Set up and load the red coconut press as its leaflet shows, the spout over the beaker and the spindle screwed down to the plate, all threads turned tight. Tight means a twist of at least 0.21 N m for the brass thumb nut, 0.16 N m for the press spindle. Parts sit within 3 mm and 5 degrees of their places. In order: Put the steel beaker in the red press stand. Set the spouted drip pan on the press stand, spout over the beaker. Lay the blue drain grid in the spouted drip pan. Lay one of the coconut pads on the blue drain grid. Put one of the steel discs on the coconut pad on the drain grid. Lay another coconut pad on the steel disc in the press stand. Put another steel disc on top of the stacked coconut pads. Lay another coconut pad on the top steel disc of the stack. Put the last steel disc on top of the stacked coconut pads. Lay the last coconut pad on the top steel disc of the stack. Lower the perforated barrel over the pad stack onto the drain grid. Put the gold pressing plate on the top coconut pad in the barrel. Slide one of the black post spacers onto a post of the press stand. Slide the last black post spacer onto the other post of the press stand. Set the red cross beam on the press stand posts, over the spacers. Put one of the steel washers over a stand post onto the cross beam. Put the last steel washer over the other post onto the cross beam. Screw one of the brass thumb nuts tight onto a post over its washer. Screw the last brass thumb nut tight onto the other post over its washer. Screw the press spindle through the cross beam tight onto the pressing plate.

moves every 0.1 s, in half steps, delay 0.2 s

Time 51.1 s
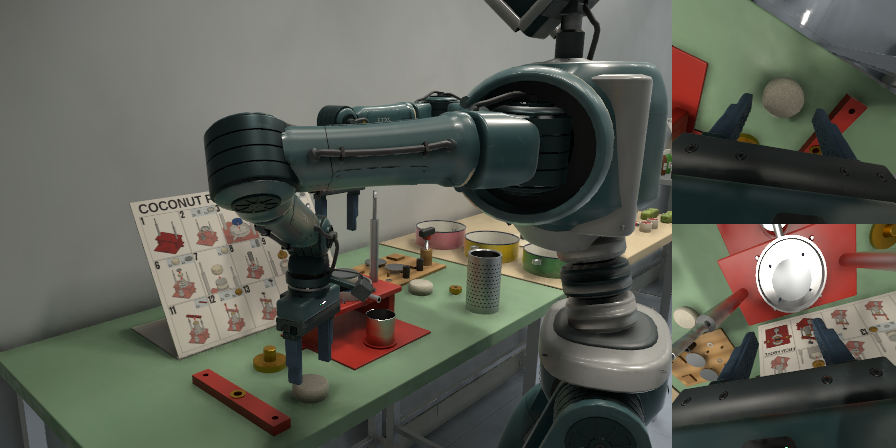C513 R502571539500600499423499436067e558518585 L490609462500600501450501414074e480519395

R578508599502526498500
R582526590502526498500
R583540580500528500500
R585554570500526500503
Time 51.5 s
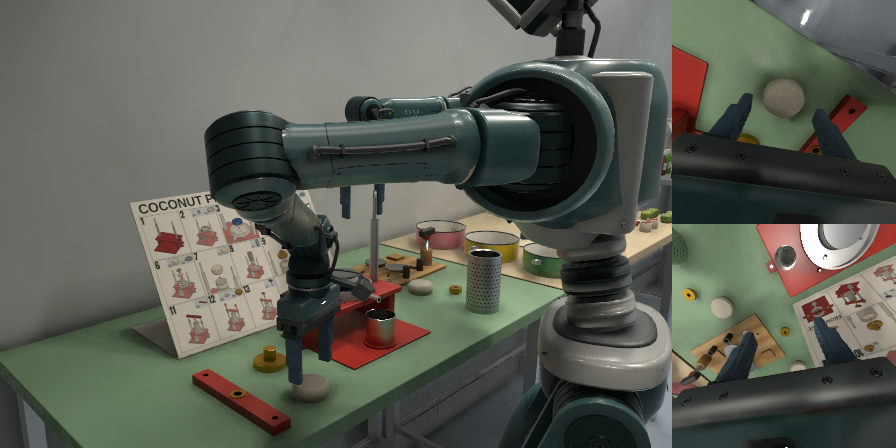C513 R517570560500600499413499452070e580516595 L490609462500600501450501414074e480518396

R585568562500524498500
R582582548500520498500
R577592531500514500500
R567596517500510500500
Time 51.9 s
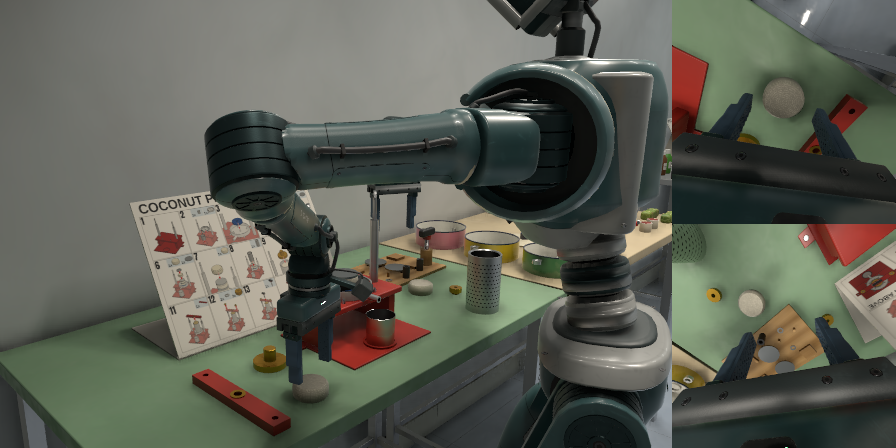C513 R535583575500600499405500469073e603520599 L490609462500600501450501414074e480518395

R556596504
R538582500
R520560499
R506532498
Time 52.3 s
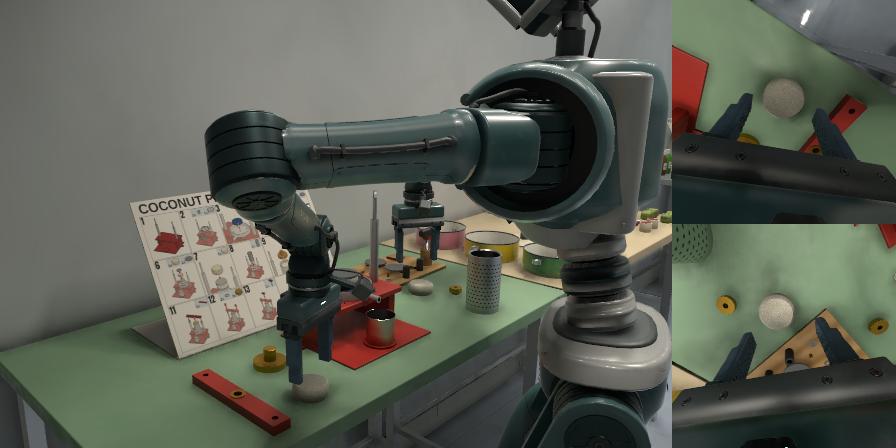C513 R548603578500600499403500475073e616523597 L490609462500600501450501414074e480518395

R500512498
R500502500
hold
hold
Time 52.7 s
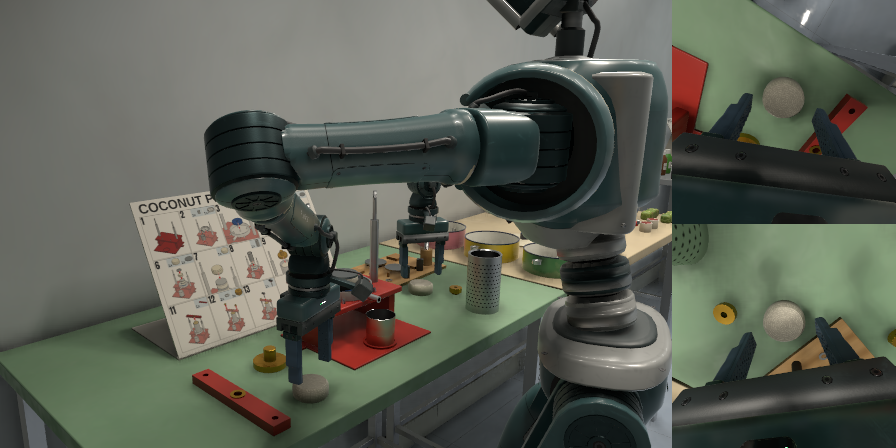C513 R550609578500600499403500475073e616525597 L490609462500600501450501414074e480518396

R500508500
R500520500
R500532500
R500538500e480508501
R500534500
R498524500
